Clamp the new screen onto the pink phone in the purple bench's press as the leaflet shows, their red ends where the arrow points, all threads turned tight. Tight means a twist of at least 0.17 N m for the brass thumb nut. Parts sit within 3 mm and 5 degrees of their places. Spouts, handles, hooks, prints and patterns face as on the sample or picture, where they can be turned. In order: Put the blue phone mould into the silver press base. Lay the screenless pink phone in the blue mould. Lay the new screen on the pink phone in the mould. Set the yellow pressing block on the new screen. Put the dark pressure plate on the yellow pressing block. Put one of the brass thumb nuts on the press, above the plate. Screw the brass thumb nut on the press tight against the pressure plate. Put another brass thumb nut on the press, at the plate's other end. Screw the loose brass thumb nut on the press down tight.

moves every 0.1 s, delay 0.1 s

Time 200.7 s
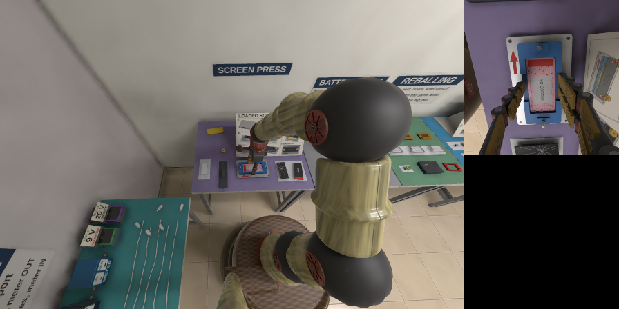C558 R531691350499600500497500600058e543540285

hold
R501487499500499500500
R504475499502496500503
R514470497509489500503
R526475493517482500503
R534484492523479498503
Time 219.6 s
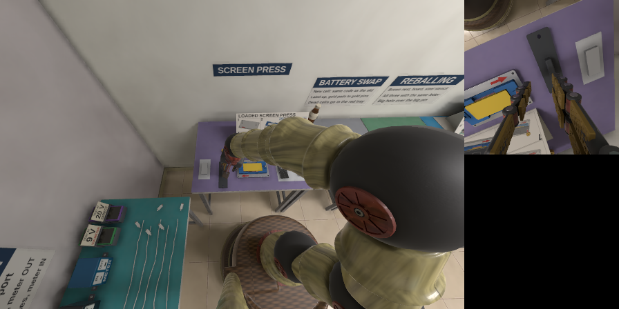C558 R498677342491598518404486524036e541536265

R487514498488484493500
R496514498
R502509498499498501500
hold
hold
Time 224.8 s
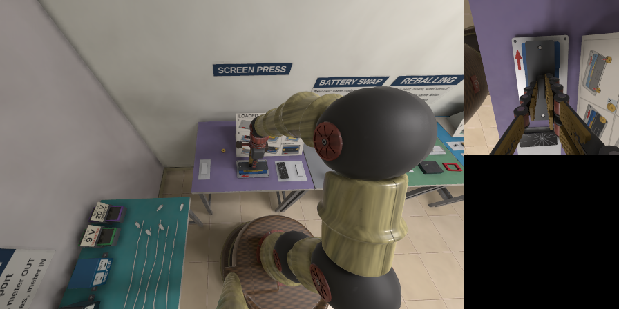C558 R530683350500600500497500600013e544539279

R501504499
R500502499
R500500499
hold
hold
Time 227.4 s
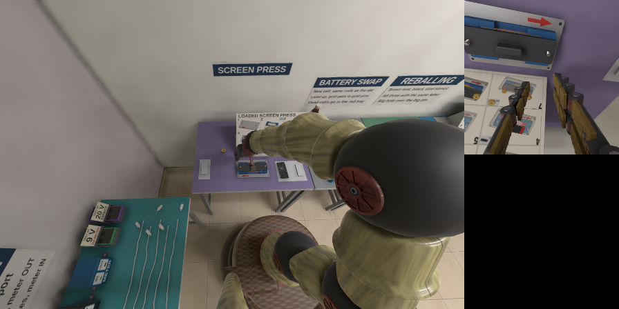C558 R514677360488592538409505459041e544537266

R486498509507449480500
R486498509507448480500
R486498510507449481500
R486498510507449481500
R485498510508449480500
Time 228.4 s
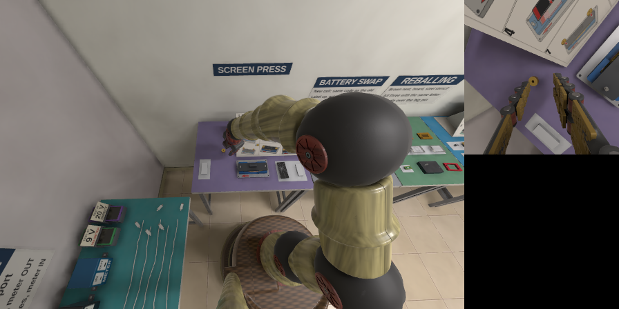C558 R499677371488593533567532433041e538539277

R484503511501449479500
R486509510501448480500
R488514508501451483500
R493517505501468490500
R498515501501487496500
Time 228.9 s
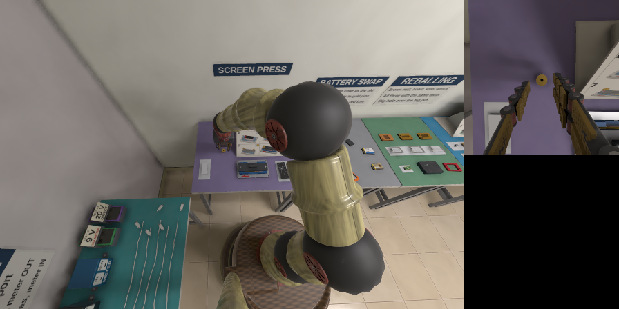C558 R491682376495596527599501513041e530543288

R501509499
hold
hold
R501498499
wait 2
R501506503
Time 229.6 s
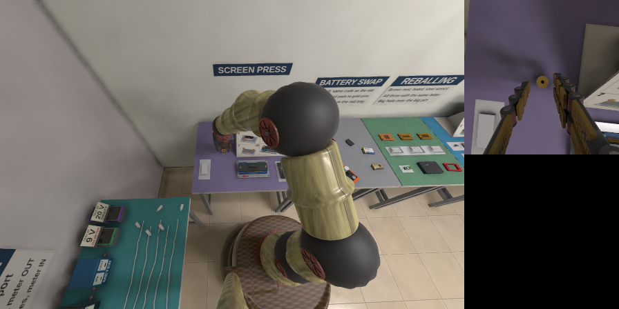C558 R491686376495596528598500518041e528545291

R501513506501500500477
R501515504
R501510500
R501504499
hold
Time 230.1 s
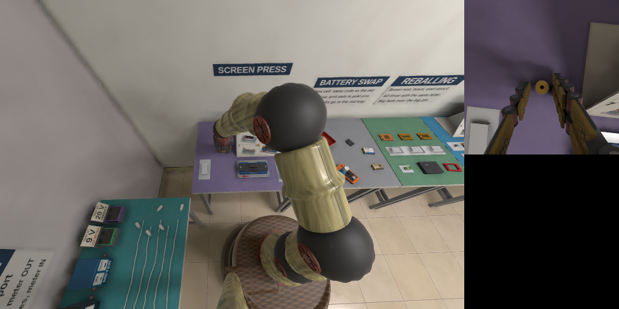C558 R491692378495596528598499518032e527548295

hold
hold
hold
hold
R501487499
R502476498
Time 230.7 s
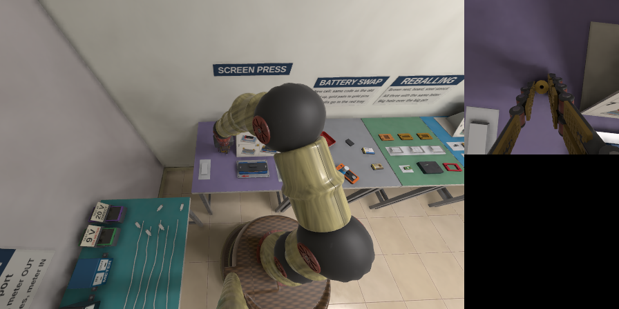C558 R491692378495596528598499518022e527548294

R507463491500501501500
R516462480499502500500
R526469468500503500500
R535482457499504500500
R538493453499504500500
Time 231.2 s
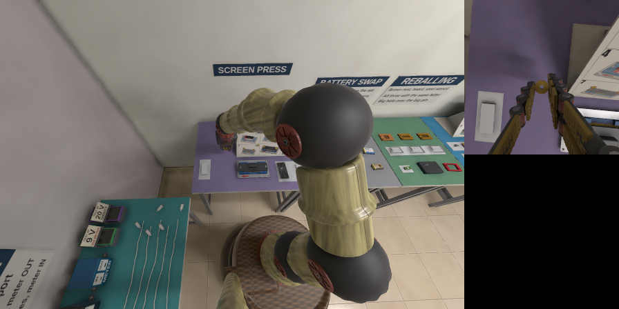C558 R497677371495596529599500516022e534540282

R535498456499504499500
R529503464499503499500
R523506472500502499500
R515510482
R507512492500501500500
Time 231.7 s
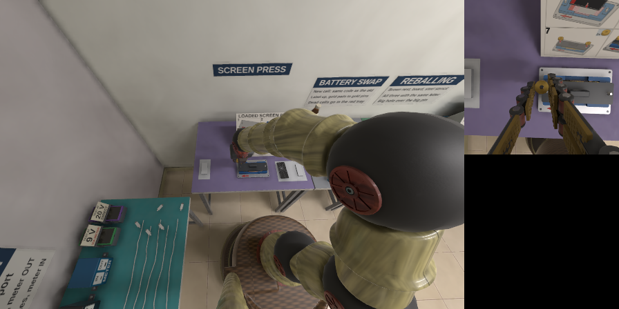C558 R513678350497596529600500510022e543536264

R502508498
hold
R501498499500500500500
hold
hold
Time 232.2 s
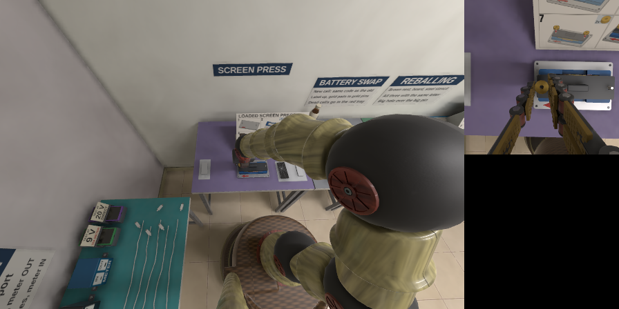C558 R514681349498596529600500509022e543536266

R501500499
R501502499
R501503499
R501502499
R501501499
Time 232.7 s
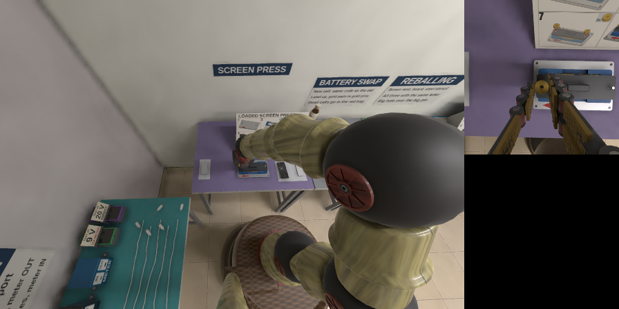C558 R514682349498596528600500509022e542537267

R501500499
R501500499
R501500499
R501501499
R501502500
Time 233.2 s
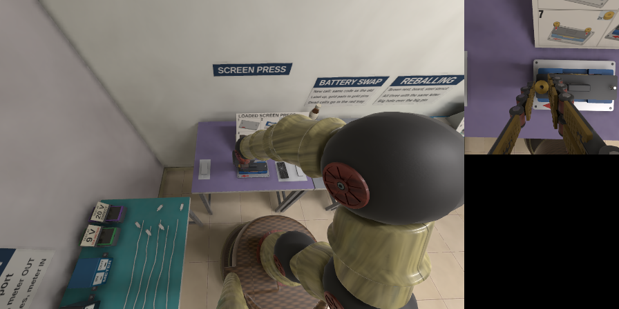C558 R514683349498596528600500509022e542537267

hold
hold
R500499500500500500511
hold
hold
hold
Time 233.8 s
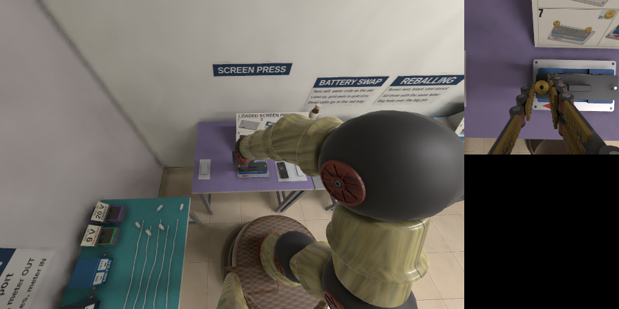C558 R514684349498596528600500509022e542537268

hold
R501499499
hold
R502499499495500500500
R501499500490500499500
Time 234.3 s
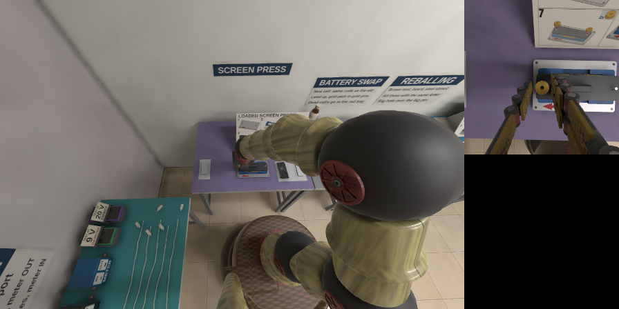C558 R514684349498596528600500509033e541537269

R500500502487499499500
R500500502486499499485
R501499500486499499500
R501499500487503499500
R500499500492522500500
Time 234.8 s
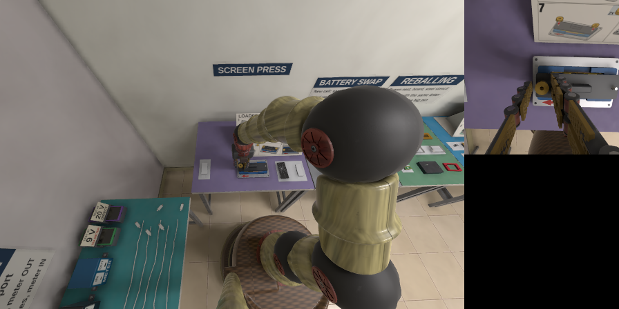C558 R514684350500600505599500510033e538538281

R501499500498544500500
R501498499501556500500
R500498499501558500500
R500498500500558500500
R500498500500558500500
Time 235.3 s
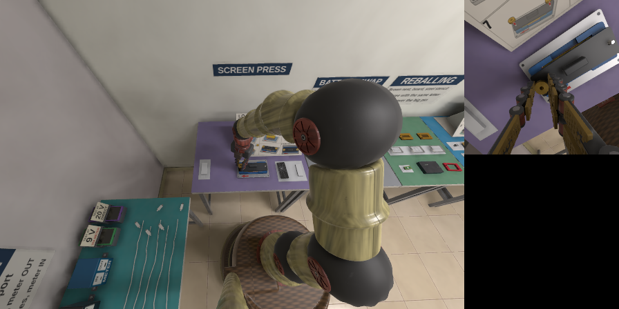C558 R514685350500600500575500434022e538539283

R500498500501558500500
R500498500501558500500
R500498500501558500500
R500498500500558500500
R500498500501558500500
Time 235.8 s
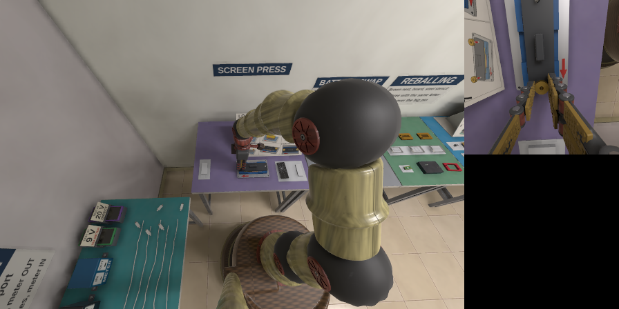C558 R514685350501600500481500402022e538539283

R500498500501558500500
R500498500501558501500
R500498500501559501500
R500497500501559500500
R500497500501558500500
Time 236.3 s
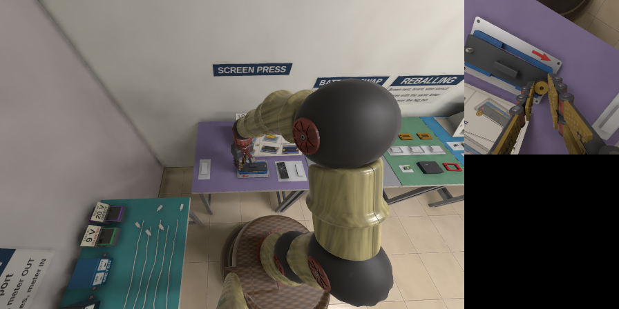C558 R514685350500600500410500457022e538539283

R500497500501558500500
R500497500501558500500
R500497500501558500500
R500497500501558500500
R500497500500558500500
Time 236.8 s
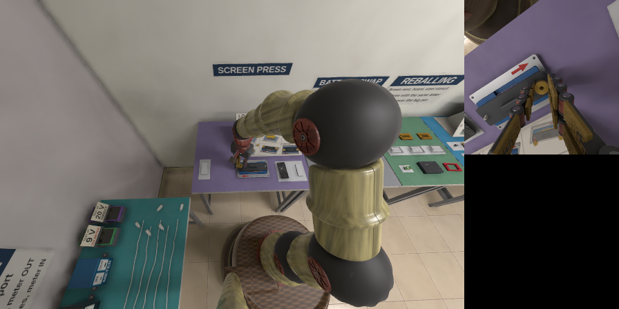C558 R514685350500600500423500564022e538539283

R501497500500558500500
R501497500501558500500
R501497500501558500500
R501497500501558500500
R500497500500558500511
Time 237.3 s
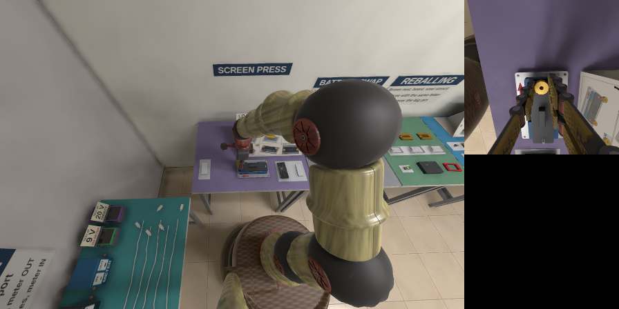C558 R514685350500600500506500600022e538539283

R500497500500558500500
R500497500500555500500
R501497499501535500500
R501499498500514499500
hold
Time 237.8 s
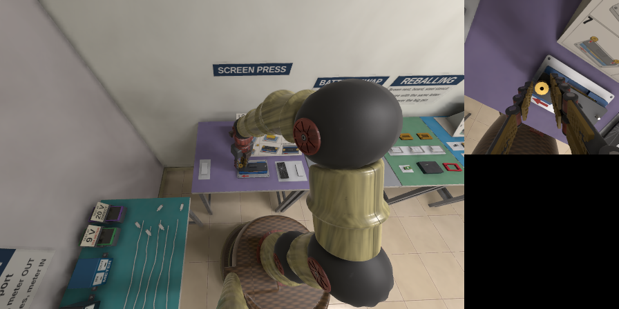C558 R514684350500600500584500555033e538539282

R501499500500500500500
hold
hold
hold
R500499499500477500500
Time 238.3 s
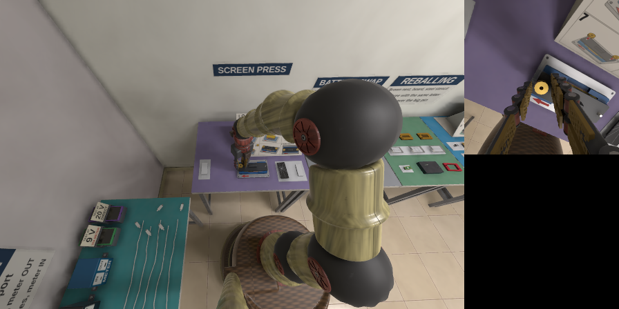C558 R514685350500600500584500554033e538539283

R500499499500453500500
R501498499500442500500
R501498499500442501500
R501498499500442501500
R501499499500442500500
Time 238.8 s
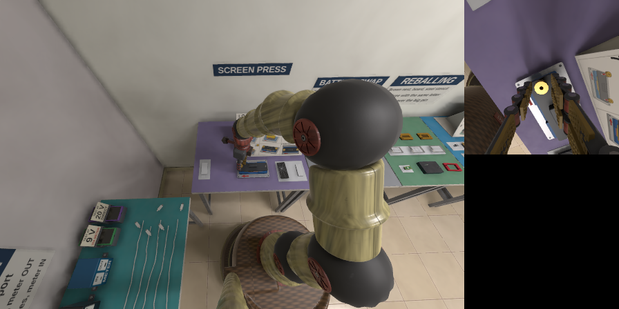C558 R514685350500600500517500599033e538539282

R501499499500441500500
R501499499500441500500
R501498500500442500500
R501498500500442500500
R501498500499442500500
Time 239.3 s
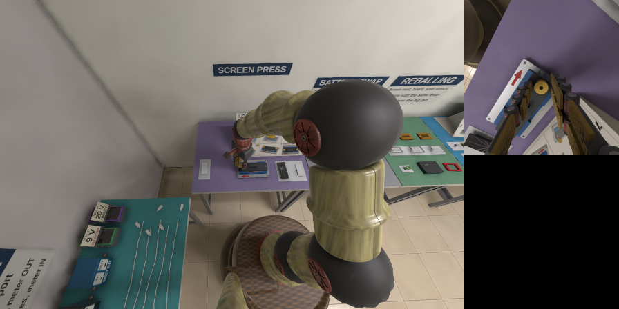C558 R514685350500600501423500564033e538539282

R501499499499441500500
R501499499500441501500
R501498499500442501500
R501498499500442500500
R501498500500442500500
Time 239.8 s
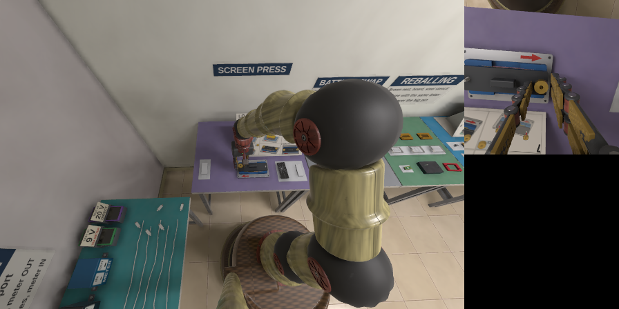C558 R514685350500600500403500476033e538539283

R500499499500442500500
R501498499500442500500
R501499499500441500500
R501498500500441501500
R501499500500442501500
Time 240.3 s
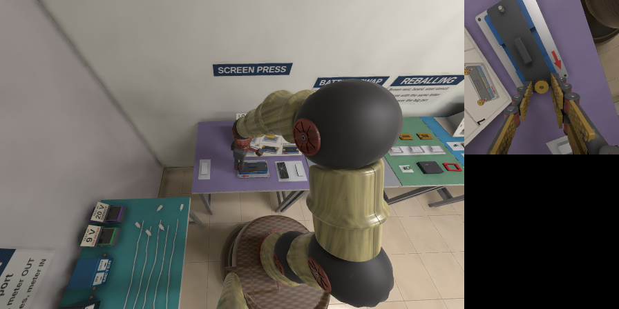C558 R514685350500600500472500404033e538539283

R501498499500442500485
R501498499500442500500
R500498499500449500500
R501499499500488500500
R501499499500530500500
